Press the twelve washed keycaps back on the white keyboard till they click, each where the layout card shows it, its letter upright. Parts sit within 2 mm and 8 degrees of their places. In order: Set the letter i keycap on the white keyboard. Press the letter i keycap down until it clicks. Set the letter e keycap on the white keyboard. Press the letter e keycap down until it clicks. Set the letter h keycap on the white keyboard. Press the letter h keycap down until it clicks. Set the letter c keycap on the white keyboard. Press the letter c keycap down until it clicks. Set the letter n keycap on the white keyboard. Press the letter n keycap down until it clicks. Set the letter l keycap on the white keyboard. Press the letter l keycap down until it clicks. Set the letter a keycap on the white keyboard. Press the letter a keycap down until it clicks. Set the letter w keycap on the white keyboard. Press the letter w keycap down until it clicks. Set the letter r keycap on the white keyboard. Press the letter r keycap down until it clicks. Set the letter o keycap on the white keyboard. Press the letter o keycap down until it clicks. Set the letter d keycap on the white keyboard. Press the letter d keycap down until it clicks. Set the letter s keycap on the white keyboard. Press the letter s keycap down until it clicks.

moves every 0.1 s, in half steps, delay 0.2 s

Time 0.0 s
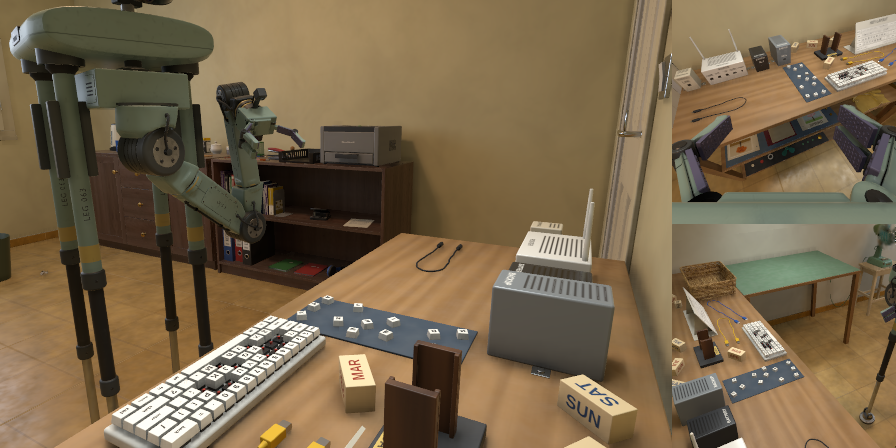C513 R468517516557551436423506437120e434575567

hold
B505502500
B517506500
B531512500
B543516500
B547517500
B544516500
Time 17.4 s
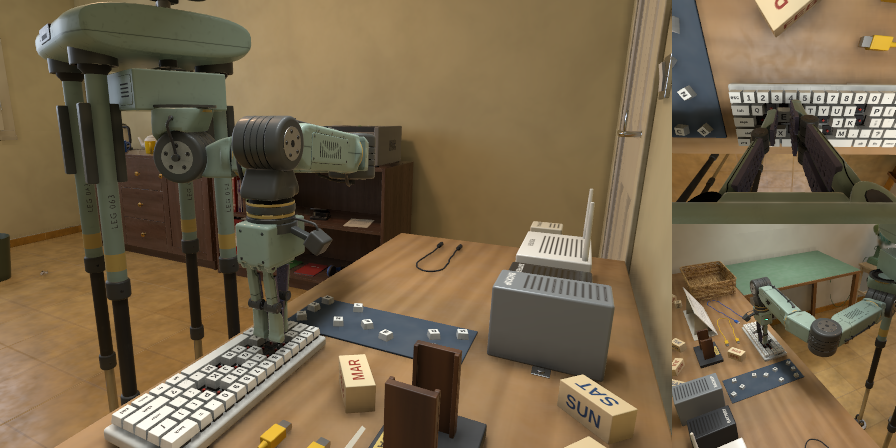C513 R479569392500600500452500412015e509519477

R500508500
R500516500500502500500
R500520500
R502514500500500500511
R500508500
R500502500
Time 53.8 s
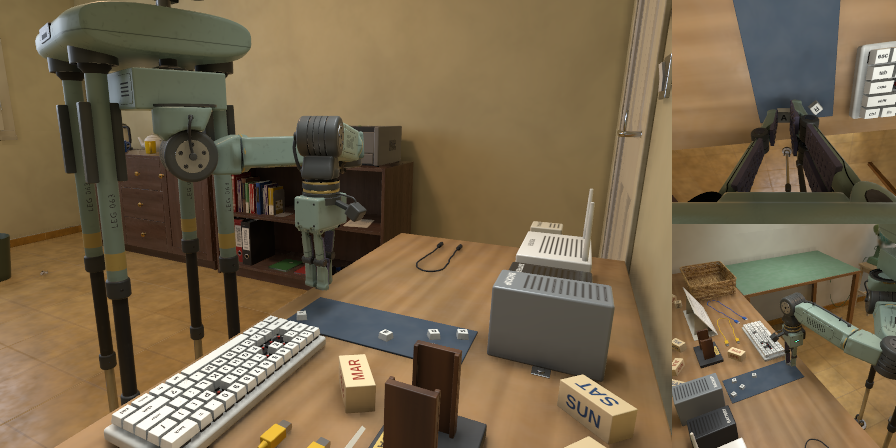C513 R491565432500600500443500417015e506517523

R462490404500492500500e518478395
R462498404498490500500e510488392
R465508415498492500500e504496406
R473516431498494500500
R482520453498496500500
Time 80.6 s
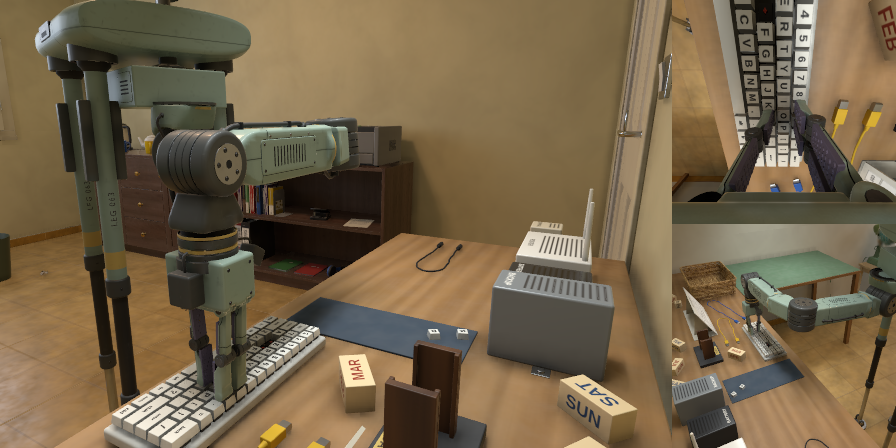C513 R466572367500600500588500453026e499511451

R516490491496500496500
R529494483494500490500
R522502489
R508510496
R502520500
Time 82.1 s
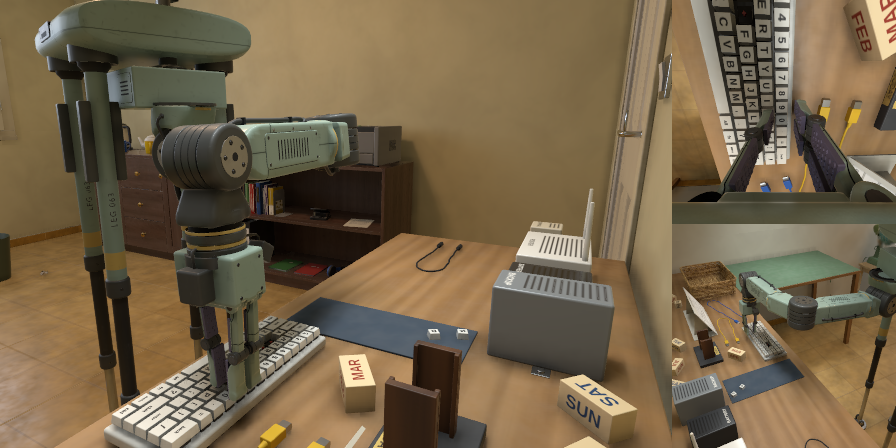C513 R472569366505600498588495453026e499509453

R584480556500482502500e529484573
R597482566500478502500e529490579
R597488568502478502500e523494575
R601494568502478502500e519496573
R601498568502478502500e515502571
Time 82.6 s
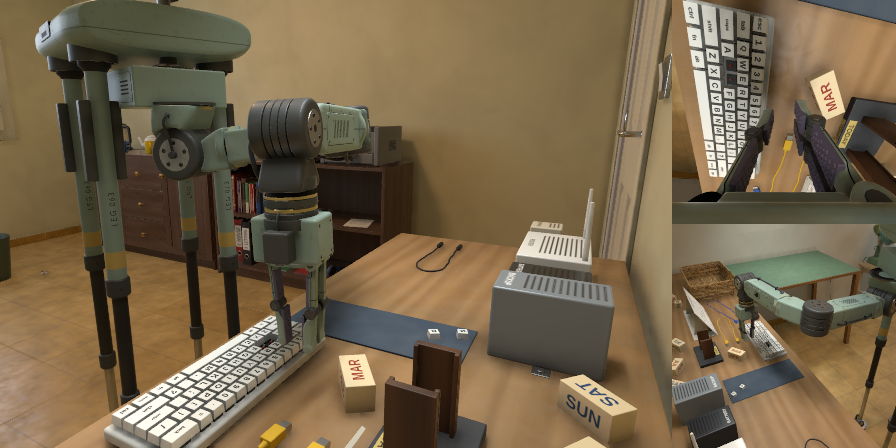C513 R494564382504600498595496470026e506506472

R601502568502478502500e511504565
R603506570502476502500e509510564
R603512570500476502500e508512558
R597518566500478502500e504510552
R584524558500482502500e502514538
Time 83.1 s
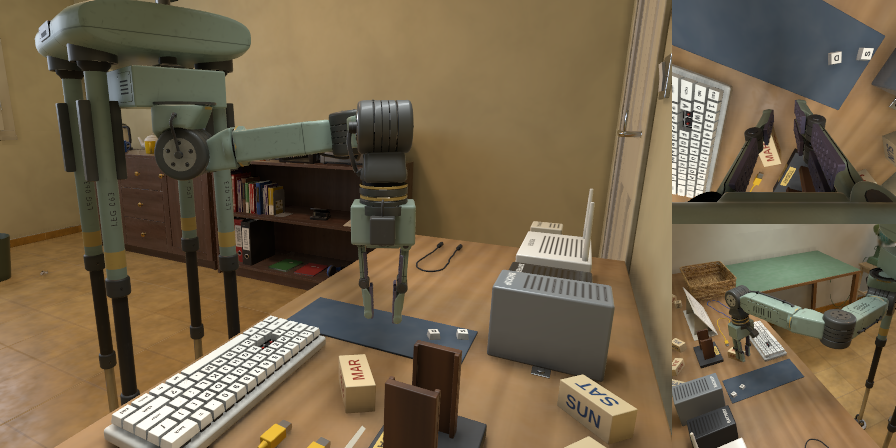C513 R523565401501600500600499492026e510508490

R568528547502484500500e501514528
R547530532502488500500e501516514
R527526519500492500500e502514508
R512518506e500506506
R504512500500498498500
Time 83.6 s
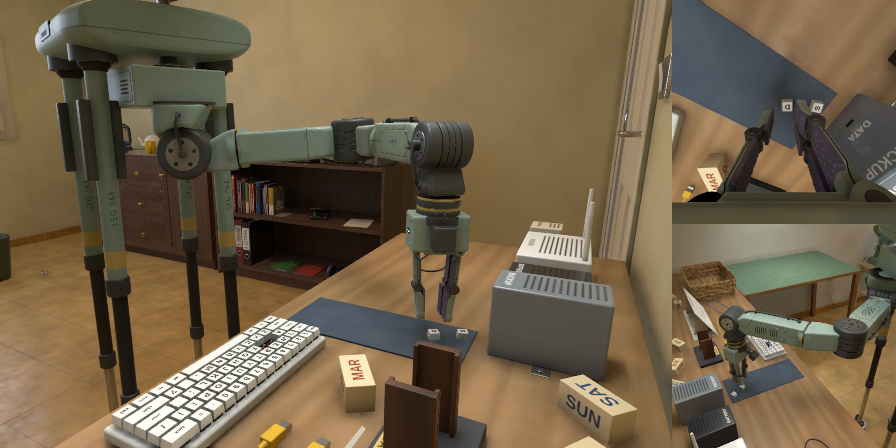C513 R539572412499600500600501505026e510512497

R500506496
hold
hold
hold
R498512500
R498522500
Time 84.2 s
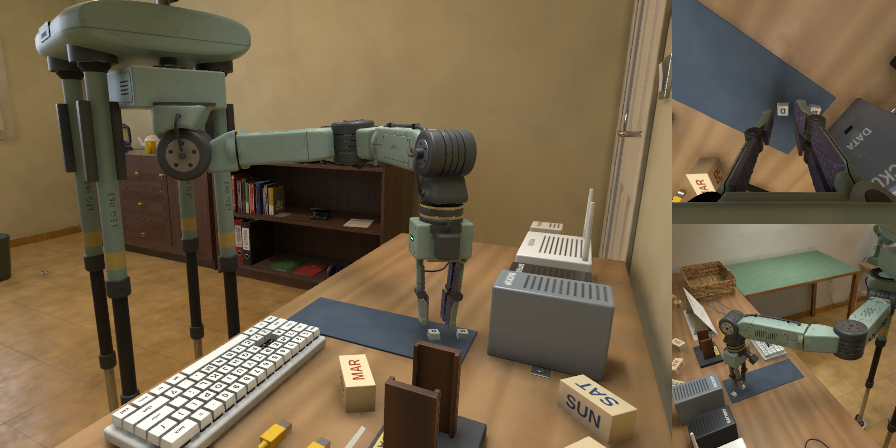C513 R539573411500600500600500506026e510512497

R498522500
R498516498500502500485
R500510498
hold
R500502500
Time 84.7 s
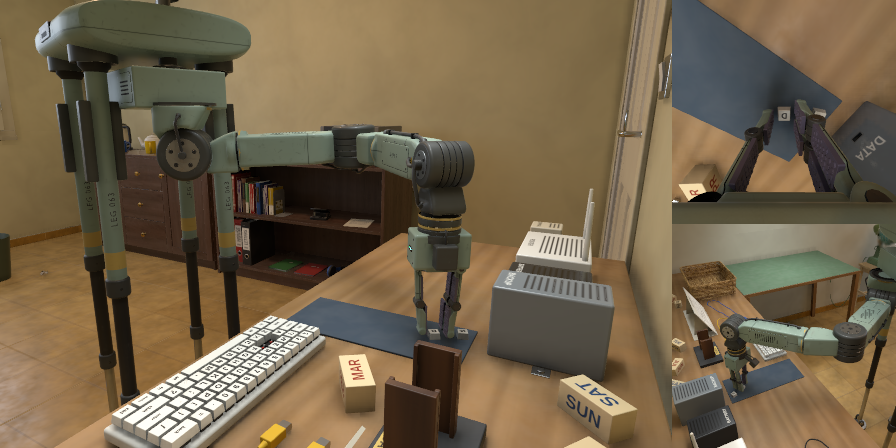C513 R539578411500600500600500505024e510515497

hold
hold
R500500500500500500495
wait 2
R500484500
R498468500500498500500
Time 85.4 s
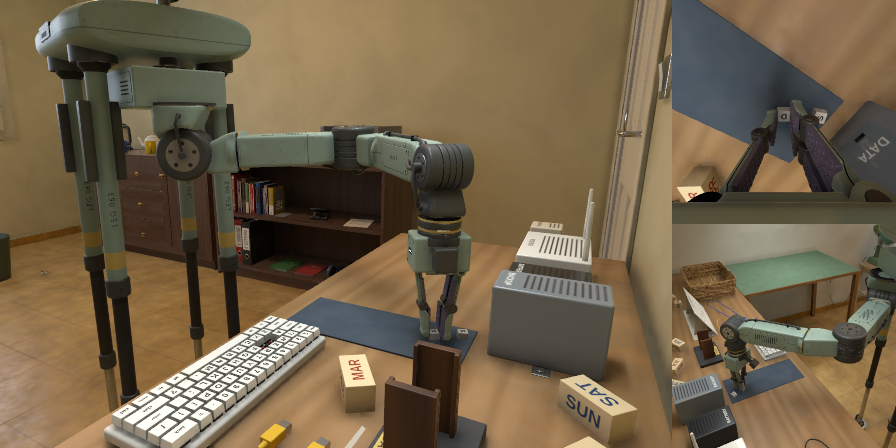C513 R539578411500600500600500505015e510515497

R480462495500488500500
R458466488500478502500e498476502
R433464481500468500500
R415464474500460500500
R399470470500454502500e499480484
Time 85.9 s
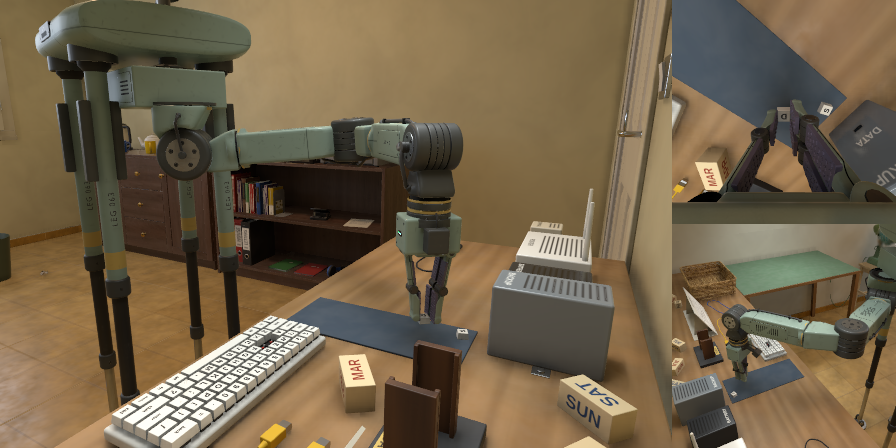C513 R531569409500600500598500520015e510509497

R391478469500452502500e497474478
R387484467500450502500e497480474
R387492467500450502500e496484462
R387498467500450502500e496486458
R387504467500450502500e494488450
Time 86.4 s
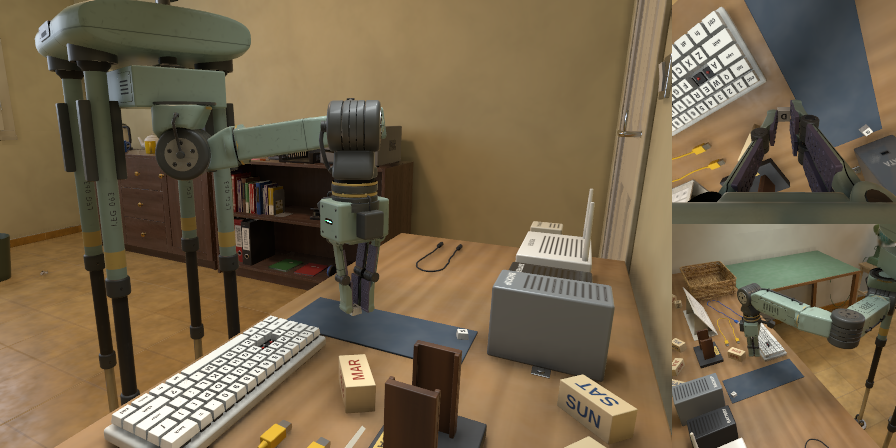C513 R501563401501600500579500561015e509503491

R403508472500458502500e494492454
R421514477500464502500e494498458
R445518484500474502500
R466520491500482502500
R484516495
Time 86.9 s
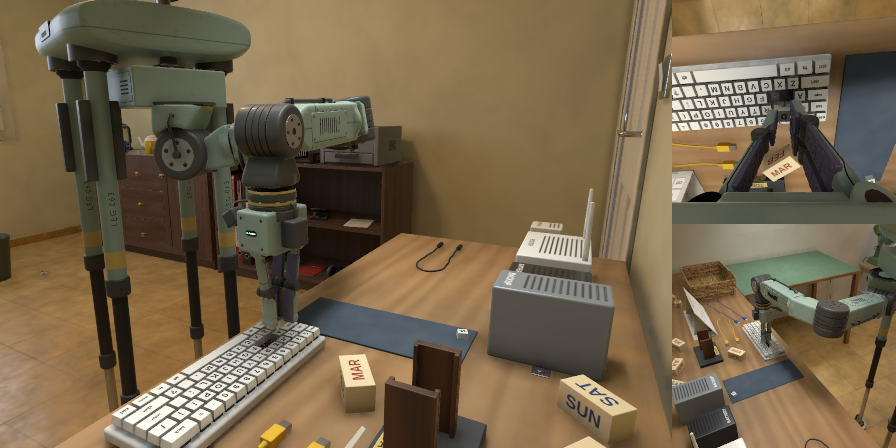C513 R477566394500600500552500586015e507502479

R496510498
R500506500
hold
hold
hold
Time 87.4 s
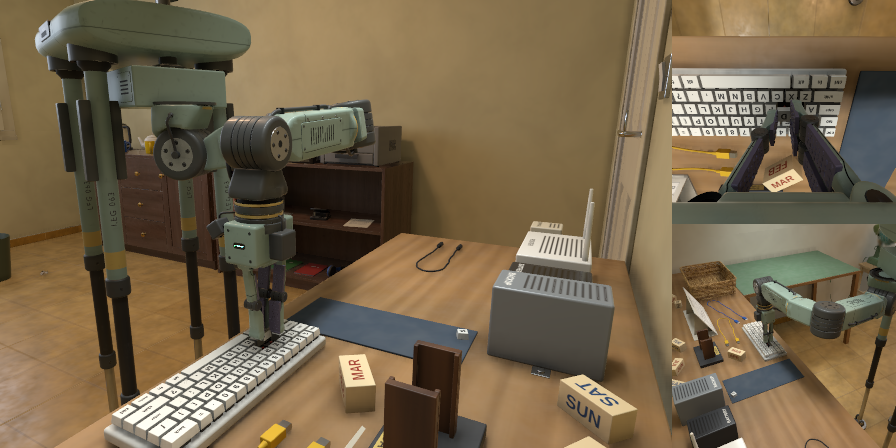C513 R475569393499600500548500588015e507503478

R500508502
R498516502
R498518502
R500514500500500500511
R500508500
hold
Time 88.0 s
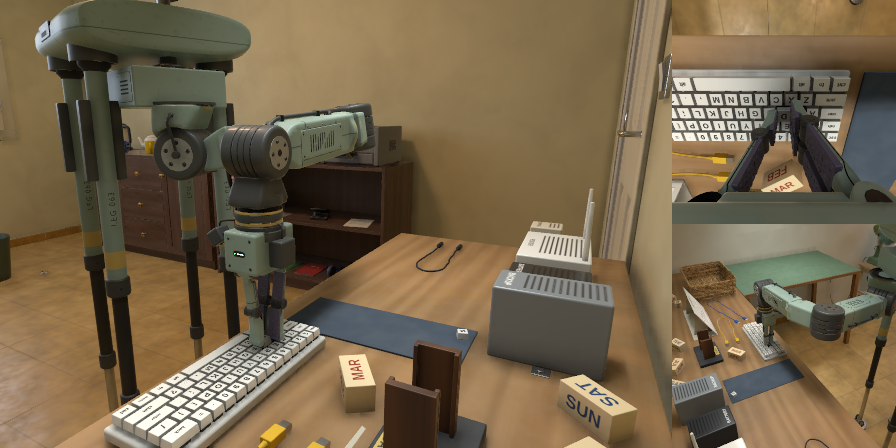C513 R475572393499600500548500588019e508505478

hold
R500500500
R500494500
R502488502
R509490518506500496500
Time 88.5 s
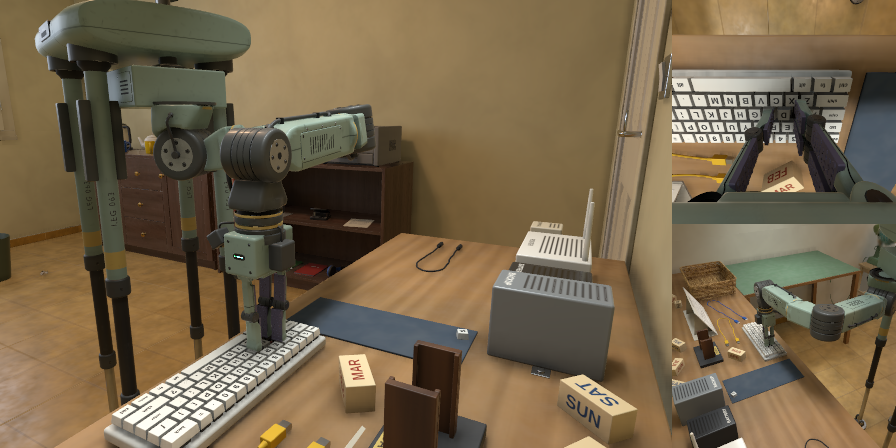C513 R475572393500600500548500588026e508505478

R513496531510500494500e498478508
R509502522508500496500e498484504
R504508508
R502518500
R500524500
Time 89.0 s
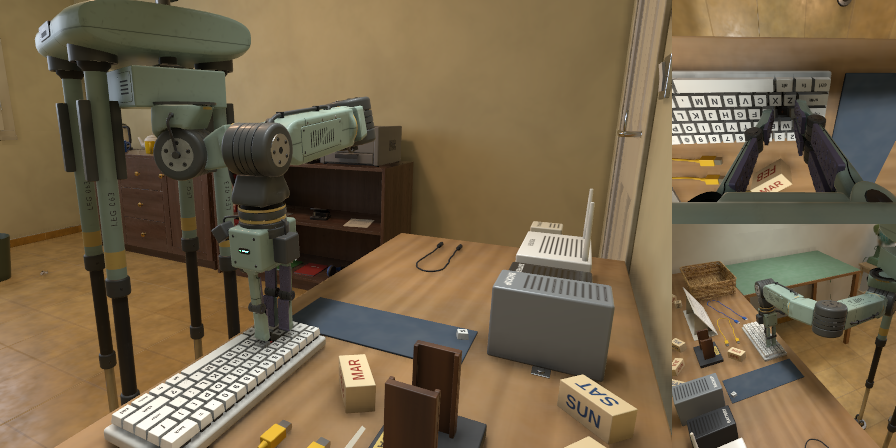C513 R477572398502600505548494587026e507502479

R500522500
hold
hold
R502496504
R506476504502498498500
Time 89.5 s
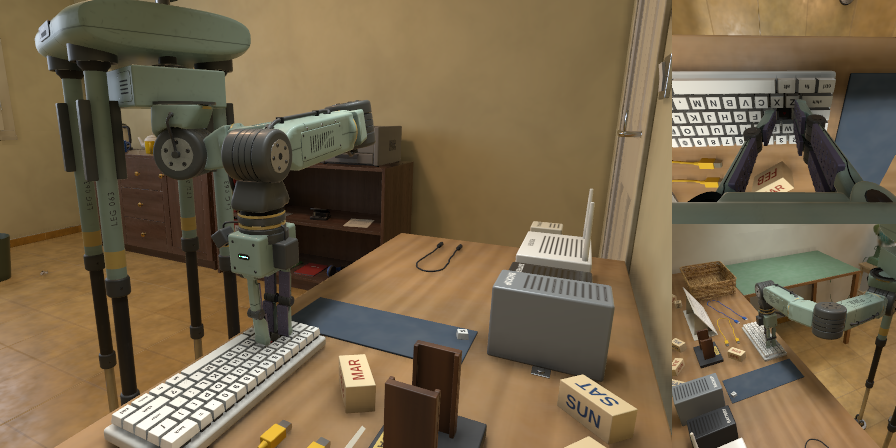C513 R477572397502600504548495587026e508503479

R522468505500496498500
R544470508498494498500
R570478513496492500500e502488538
R589480518494488500500e504490552
R599484520494486498500e504498552
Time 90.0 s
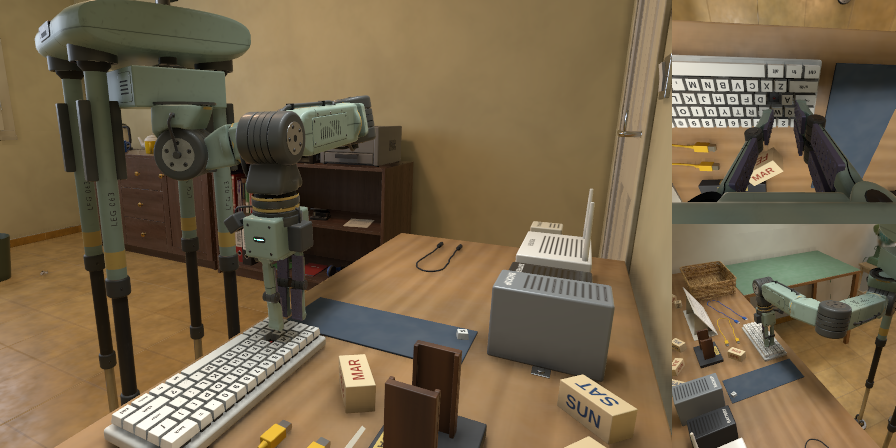C513 R486566400503600503544496590026e508500485

R603488520494486496500e502502544
R605494518494488496500e502506542
R609496521494488498500e501504536
R607502522494486498500
R607506522494486496500
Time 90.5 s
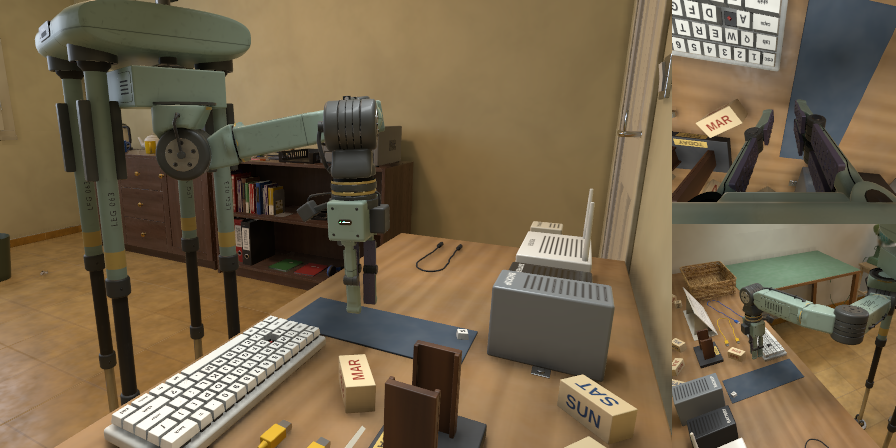C513 R514563405504600498533500595026e509501496

R607512518494486496500
R601518518494486494500e502514510
R587526518494488494500e502514508
R571530515494490496500e502516506
R548530508496494498500e502518502
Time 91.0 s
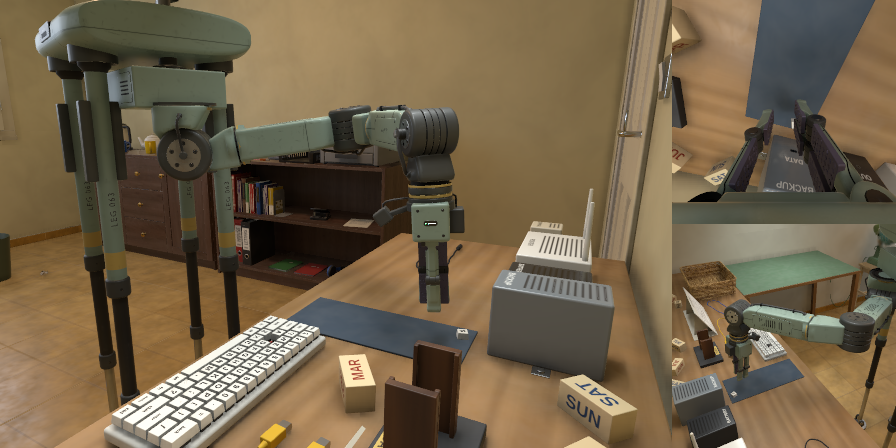C513 R542567411508599494520505598026e509506500

R526526503498496498500
R512518500
R506512498
R502506498500500498500
hold
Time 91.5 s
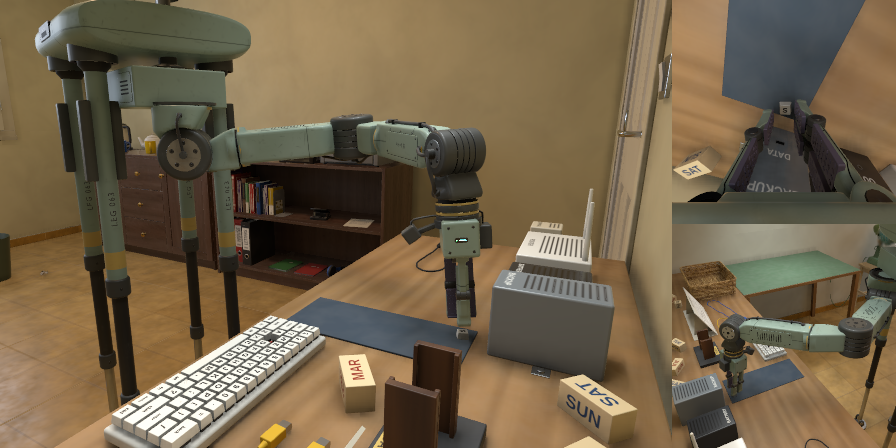C513 R550573412509599492517506598026e510509500

hold
R500510500
R500522500500498500500
R498522500
R498516500500500500485
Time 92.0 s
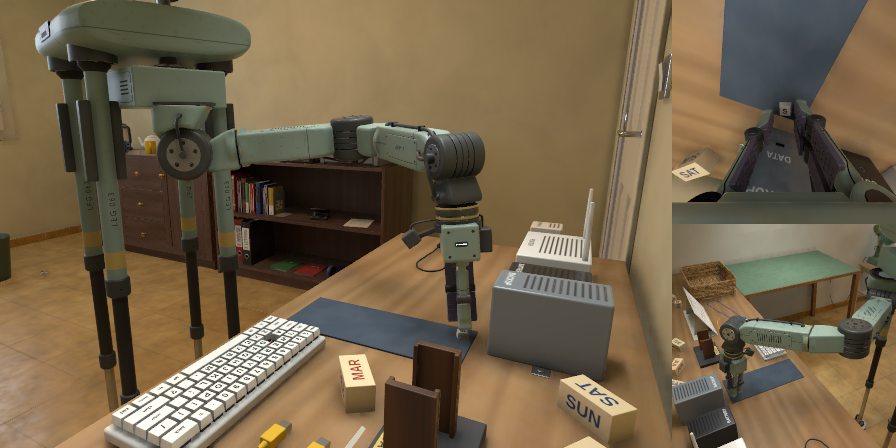C513 R550576412510599492516506599026e510511500

R500510500
R500506500
R500502500
hold
hold
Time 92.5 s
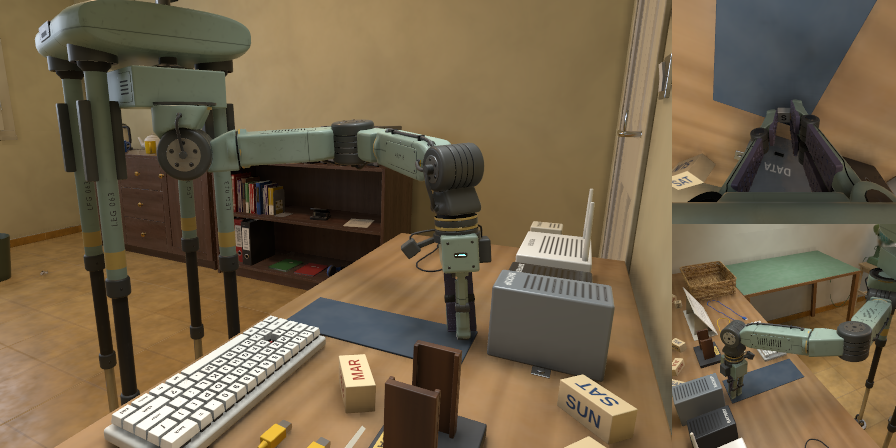C513 R550578412510599492516506599016e510512500

R500500500500500500494
hold
hold
R500484500
R498470500500502500500
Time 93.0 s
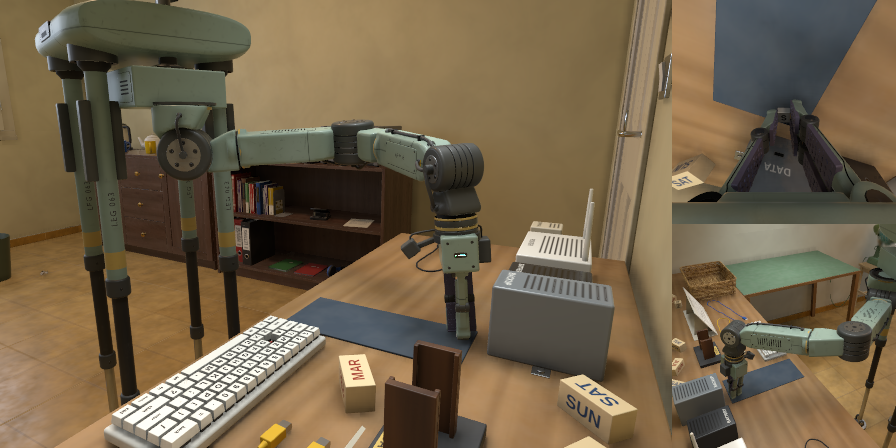C513 R550578412510599492516506599015e510512500

R488468498500518500500
R476476495500538502500e498484508
R462478492502556502500
R452476490502572502500
R444476488504582502500
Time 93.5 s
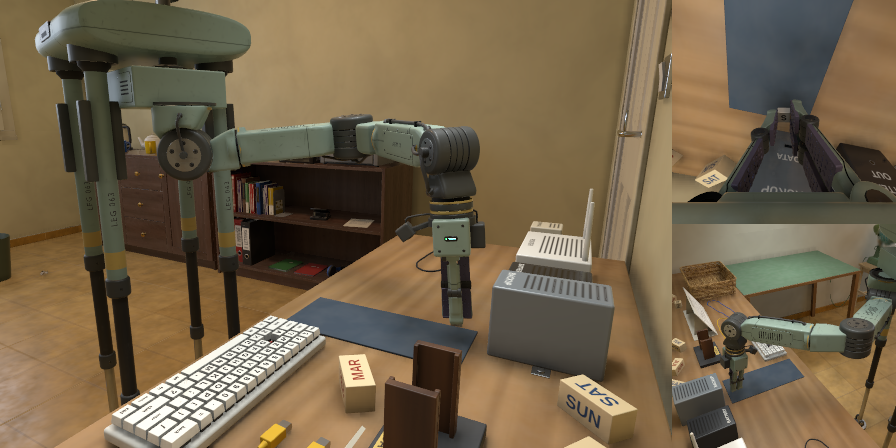C513 R545571411507599490541506591015e510509502

R438480487504586502500e500496496
R432482487504588500500e500494494
R434484487504588500500e500496490
R434488487504588500500e500498488
R434490487502588500500e501498486
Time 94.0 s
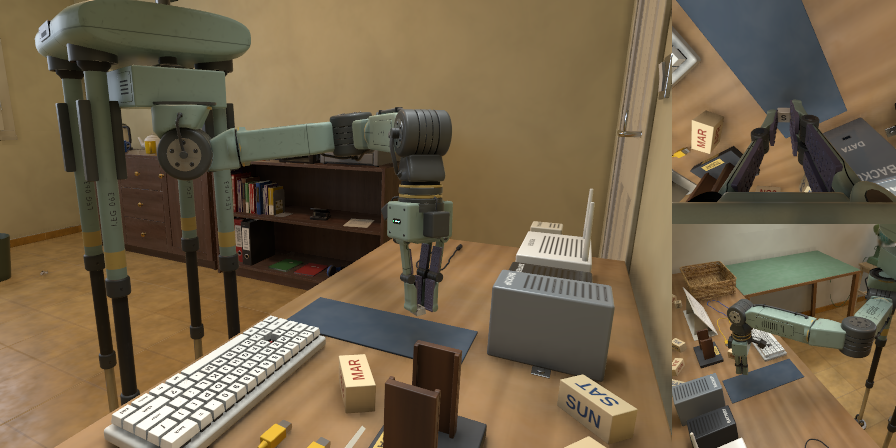C513 R528565407499600491594504533015e510508501

R434492487504588500500e501502482
R436494487504586498500e501502478
R434496487502590498500e501502478
R434496487502588498500e501504480
R436498487502586498500e501506476
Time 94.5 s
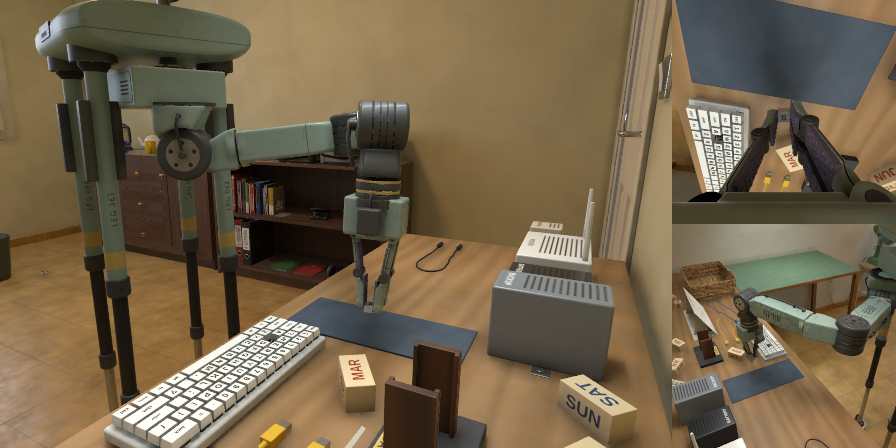C513 R510563404495600497587502451015e510508496

R436502487500586498500e499500472
R434502487500588498500
R434504487500588496500
R436506487498586498500e499508474
R434510487498586498500e497504470
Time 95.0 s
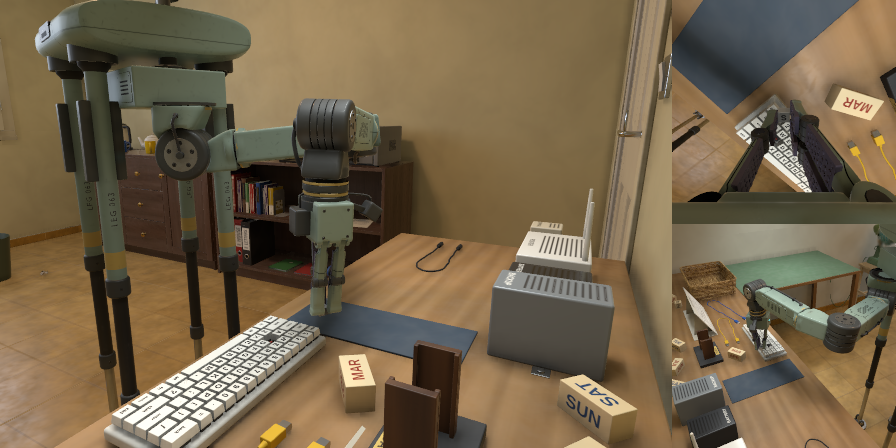C513 R492563401498600501523501403015e510509489

R444512488498576498500e497506472
R454514490498566498500
R470514495498548500500
R480512497500530500500
R490510498500514500500
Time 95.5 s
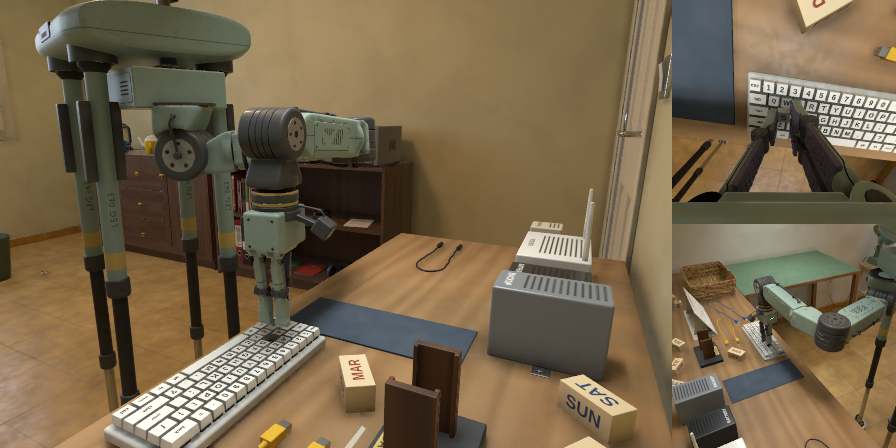C513 R478567398500600500458500409015e509512483

R498510498
hold
hold
R500500502
hold
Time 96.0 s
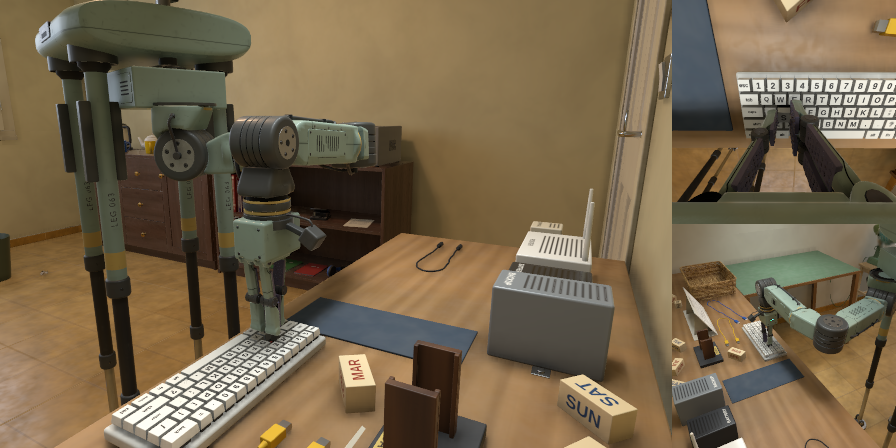C513 R477569397500600500452500412015e509513482

hold
hold
R498504500
R496510502
R496512502
R498512500
